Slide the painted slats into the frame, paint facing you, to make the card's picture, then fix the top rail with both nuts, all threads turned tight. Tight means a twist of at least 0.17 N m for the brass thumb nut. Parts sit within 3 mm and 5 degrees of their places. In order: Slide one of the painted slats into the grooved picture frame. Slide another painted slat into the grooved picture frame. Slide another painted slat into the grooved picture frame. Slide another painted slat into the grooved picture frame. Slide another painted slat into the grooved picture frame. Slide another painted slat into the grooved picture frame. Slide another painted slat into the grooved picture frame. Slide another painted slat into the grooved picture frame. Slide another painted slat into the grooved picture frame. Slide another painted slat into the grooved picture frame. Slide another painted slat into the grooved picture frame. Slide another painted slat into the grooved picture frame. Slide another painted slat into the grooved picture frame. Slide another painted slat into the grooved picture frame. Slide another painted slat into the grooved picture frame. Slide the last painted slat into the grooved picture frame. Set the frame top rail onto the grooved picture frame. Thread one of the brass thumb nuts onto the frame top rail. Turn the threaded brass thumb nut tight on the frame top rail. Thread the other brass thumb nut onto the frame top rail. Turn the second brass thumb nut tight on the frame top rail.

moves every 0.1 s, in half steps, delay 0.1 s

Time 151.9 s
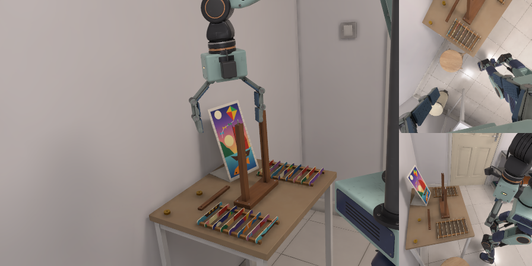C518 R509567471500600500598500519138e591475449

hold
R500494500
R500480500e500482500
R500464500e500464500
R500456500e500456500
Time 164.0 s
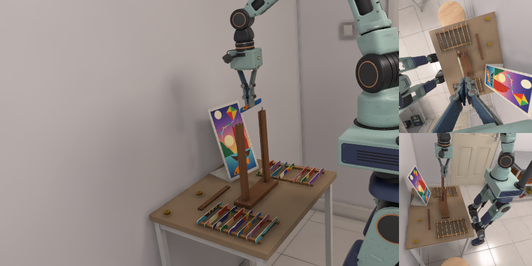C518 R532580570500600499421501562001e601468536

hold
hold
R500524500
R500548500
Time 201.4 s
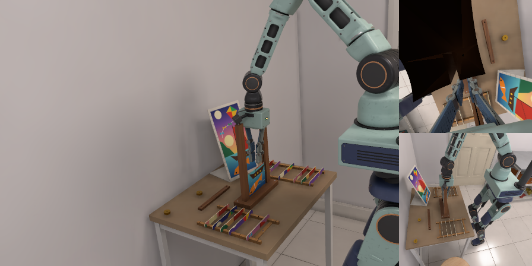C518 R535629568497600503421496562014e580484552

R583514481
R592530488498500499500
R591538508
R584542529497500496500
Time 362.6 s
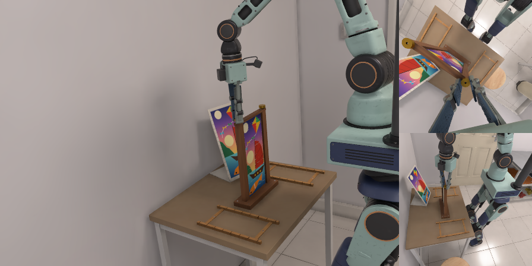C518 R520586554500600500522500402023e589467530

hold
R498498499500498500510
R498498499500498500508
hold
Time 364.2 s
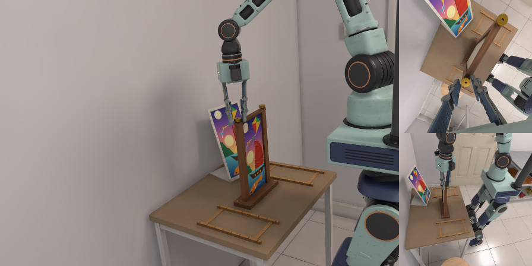C518 R520585554500600500595500531031e592468537

R500500500501390498500
R500500500500390500500
R500500500500390500500
R500500500500390500500e512514538
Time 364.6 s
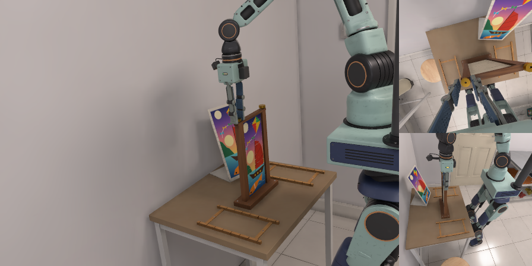C518 R520586554500600500551500586031e594469542

R500500500498390499500
R502500501500392500500
R500502500500392500500e511520544
R500502500501392498500
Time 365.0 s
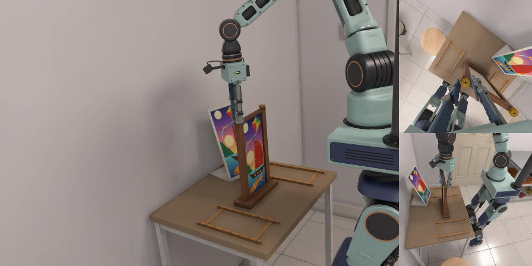C518 R520585554500600500471500596031e597472550

R499500502500390500500
R500500500500390500500e514532555
R501500498500392500500
R500502500500392500500
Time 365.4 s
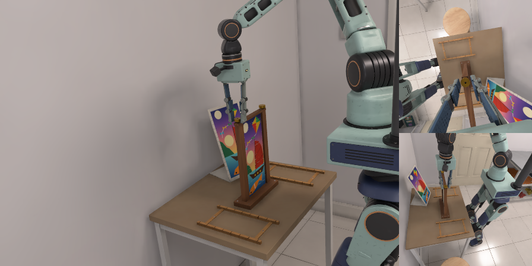C518 R520585554500600500410500544031e599478561

R500502500500390500500
R500500500500390500500e505548555
R500500500500392500500
R500500500500392500500
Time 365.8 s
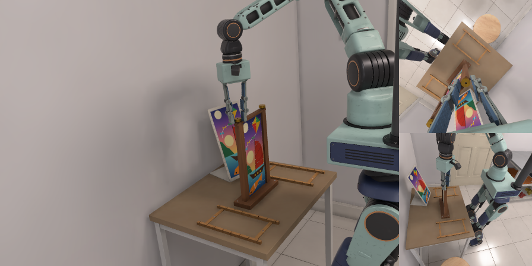C518 R520585554500600500411500454031e601490575

R500500500500392500500
R500502500500400500500e497550539
R500502500500438500500
R500500500500476500500
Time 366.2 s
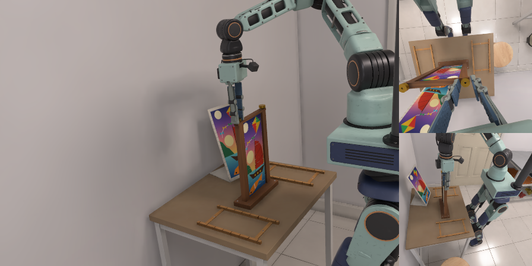C518 R520586554500600500461500408031e601497582

hold
R500500500500500500469
R500500500500502500500
hold
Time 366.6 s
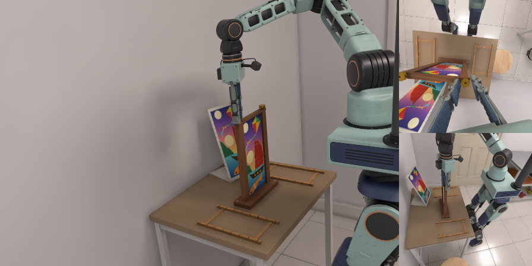C518 R520586554500600500471500404026e601499583

hold
R498500499500508500500
R498500499500546500500
R498500499500586500500
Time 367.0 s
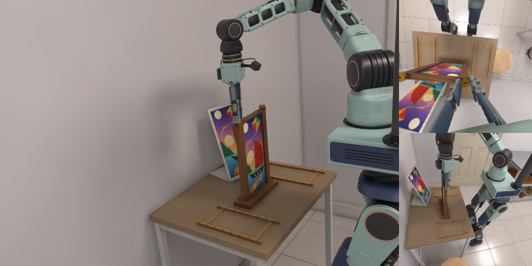C518 R520586554500600500464500407023e601497581

R500500500500606500500e498454461
R500500500500610500500
R500500500500612500500
R500500500501610498500
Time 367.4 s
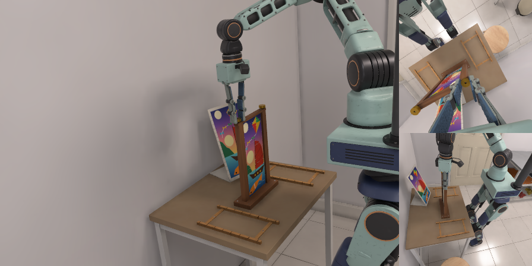C518 R520586554500600499409500459023e601486572

R500500500501608498500e491460450
R500500500501610498500
R500500500500610500500
R500500500501610498500
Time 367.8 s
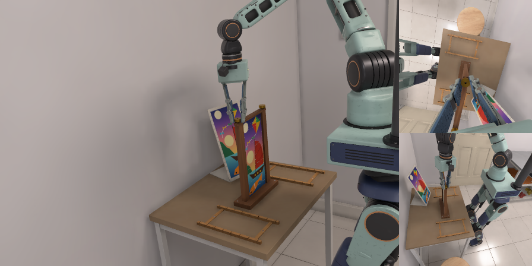C518 R520586554500600499404500529023e600480563

R500500500501608498500e485472451
R500500500501608498500
R500500500500610500500
R501500498500610500500
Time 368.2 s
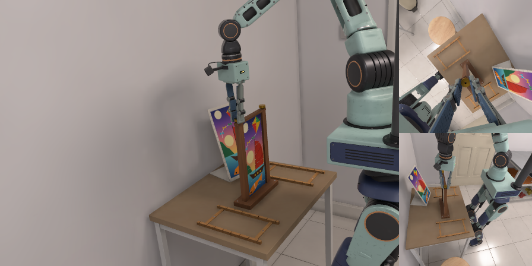C518 R520586554500600499456501590023e597473552

R501500498500610500500e490486463
R501500498500610500500
R501500498500608500500
R501500498500610500500
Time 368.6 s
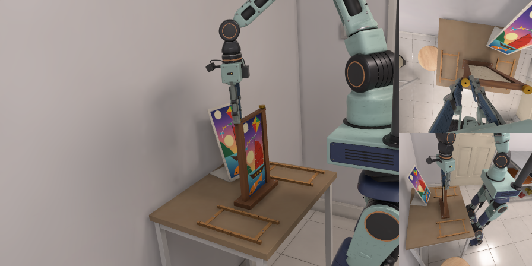C518 R520586554500600500537501593023e594470544

R501500498500610500500
R501500498500608500500
R501500498500608500500e492496485
R499500497500610500500
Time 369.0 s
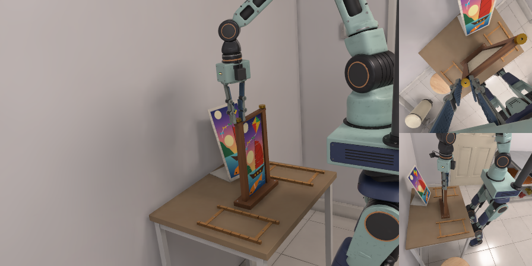C518 R520586554500600500596500528023e592468536

R499500497500612500500
R499500497500610500500
R499500497500608500500
R499500497500610500500
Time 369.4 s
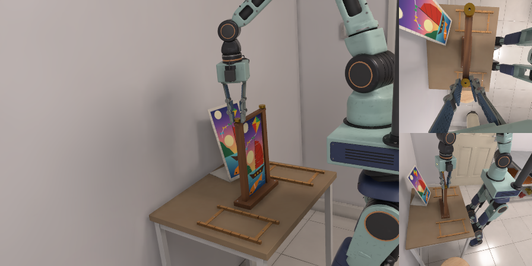C518 R520586554500600500590500457023e591467533

R499500497499608502500
R498500499499602502500
R498500499500564500500
hold
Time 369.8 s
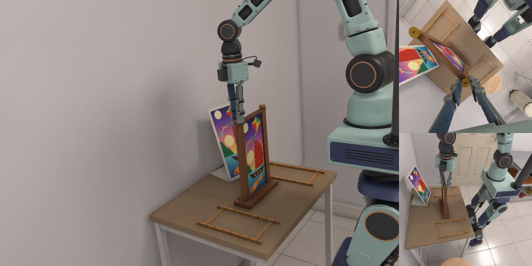C518 R520586554500600500526500403023e589467530

hold
hold
R498500499500498500510
R498500499500498500508
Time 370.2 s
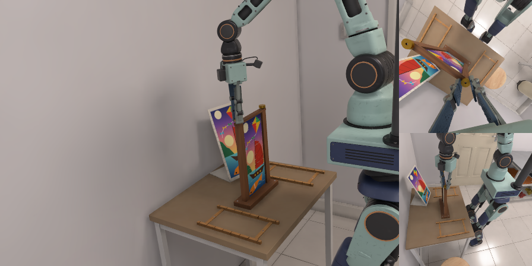C518 R520586554500600500521500402023e589467530

hold
hold
R500500500500476500500e506502510
R500500500500432500500
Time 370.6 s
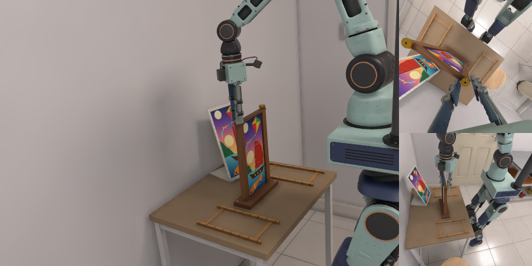C518 R520586554500600500522500402031e589467530

R502500501500402500500
R500500500500392500500
R500500500500392500500
R500500500500392500500
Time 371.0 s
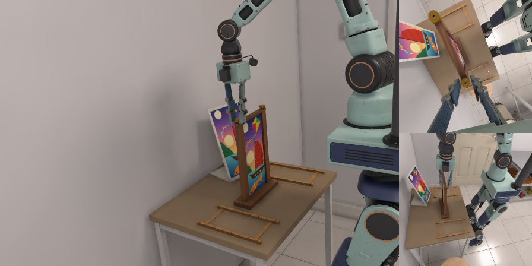C518 R520586554500600500576500434031e590467532

R500500500500390500500e507504522
R500500500500392500500
R499500502500392500500
R500500500501392498500
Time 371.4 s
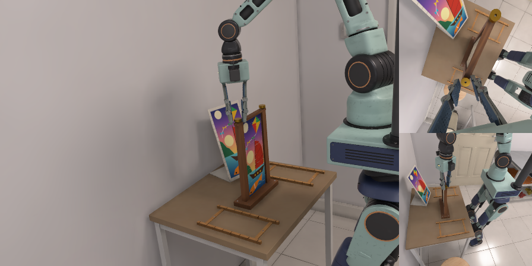C518 R520586554500600500599500510031e592468536

R500500500501392498500e508508527
R500500500500392500500
R502500501498392499500
R501500498500392500500
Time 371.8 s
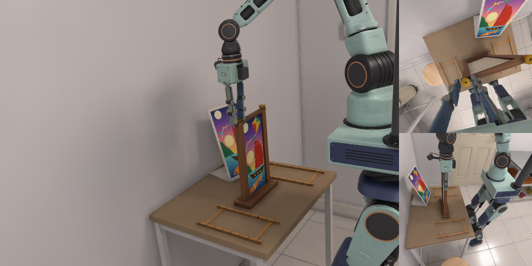C518 R520586554500600500553500585031e594469543

R498502499500392500500e510512537
R500502500500392500500
R499500502500390500500
R500500500500392500500e511522547
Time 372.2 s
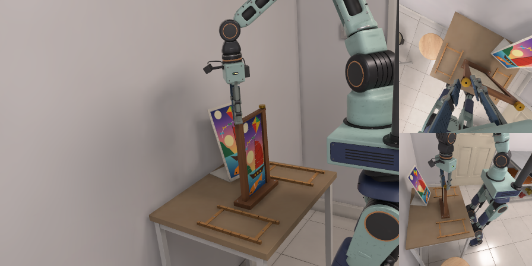C518 R520586554500600500475500597031e596472550

R500500500501416498500
R500500500500460500500
hold
hold
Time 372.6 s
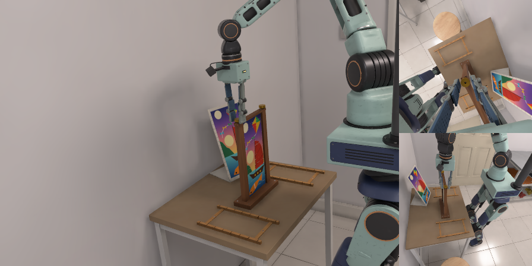C518 R520586554500600500432500574031e598475556

R499502502500502500469
hold
R500500500
hold
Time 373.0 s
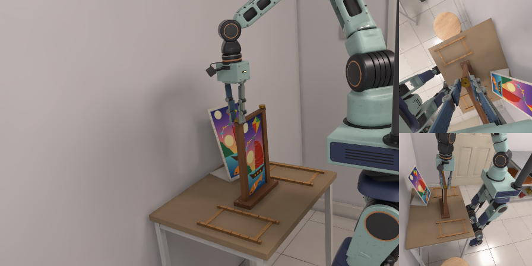C518 R520586554500600500432500574024e598475556

hold
hold
R500498500500524500500
R500498500500568500500
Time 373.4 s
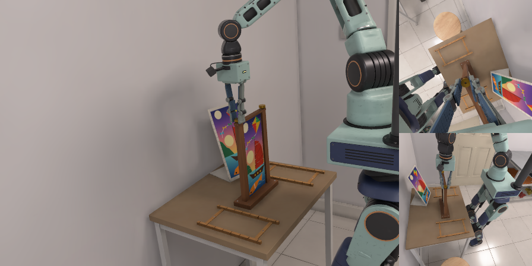C518 R520586554500600500438500578023e597474555

R500500500500598500500
R500500500500608500500e489484460
R501500498500608500500
R501500498500608500500
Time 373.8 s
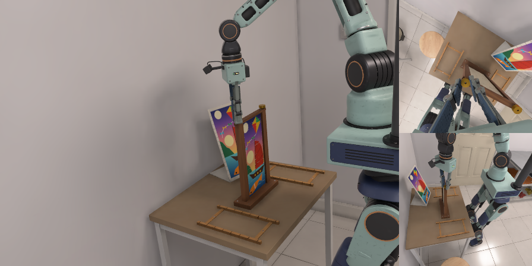C518 R520586554500600500499500600023e596471548

R501500498500608500500
R501500498500610500500
R501500498500608500500e493494478
R501500498500608500500
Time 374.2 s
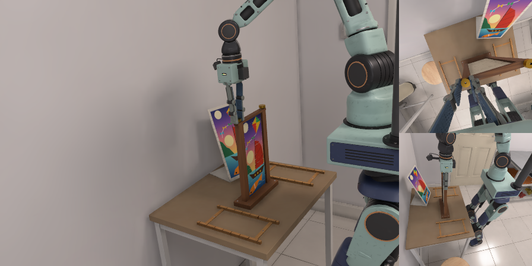C518 R520586554500600500572500569023e593469540

R501500498500610500500
R501498498499608502500
R499498497499608502500
R499498497500610500500
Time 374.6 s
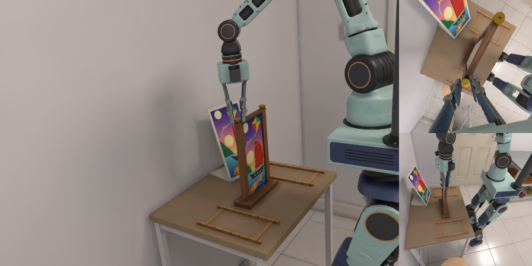C518 R520586554500600500600500496023e591468536

R499498497500610500500
R500500500500608500500
R500500500499608502500e498498492
R500500500500610500500
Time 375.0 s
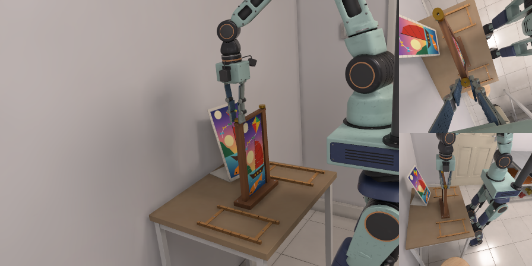C518 R520586554500600500558500419024e590467532

R500500500500588500500
R501500498500542500500
hold
hold
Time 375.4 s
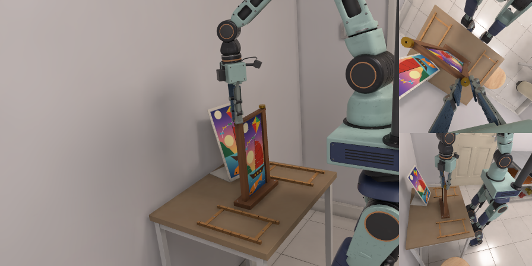C518 R520586554500600500522500402023e589467530

R503498499500500500515
hold
hold
hold
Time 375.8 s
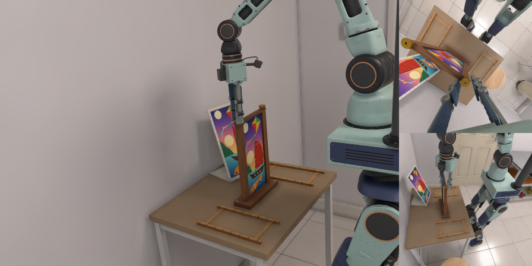C518 R520586553500600500522500402038e589467530

R499496502
R500476500
R497452496
R490436485
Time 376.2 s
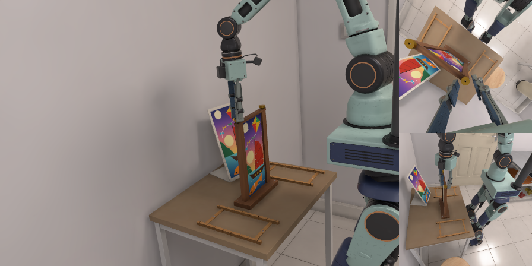C518 R520582554500600500522500402039e590466529

R483434477
R480444474
R481456476
R487476486
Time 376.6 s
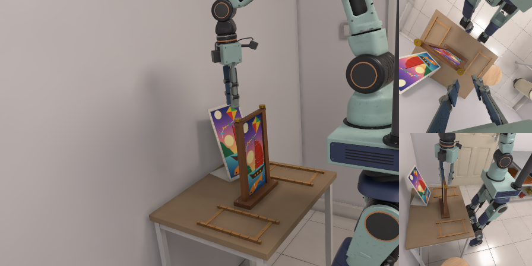C518 R516569549500600500522500402039e594464524

R496494495
hold
hold
R500500500
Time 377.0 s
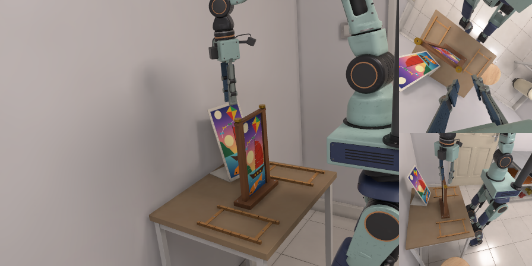C518 R515567548500600500522500402039e594464524

hold
hold
hold
hold
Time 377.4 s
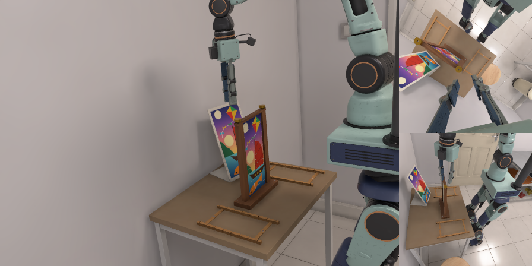C518 R515567548500600500522500402039e594464524

hold
hold
hold
hold
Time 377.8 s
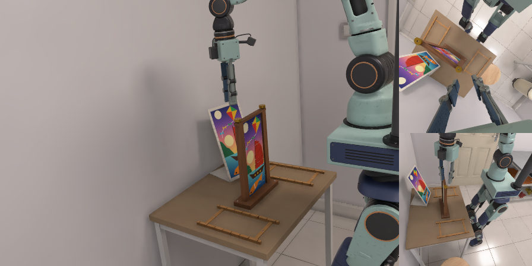C518 R515567548500600500522500402039e594464524

done
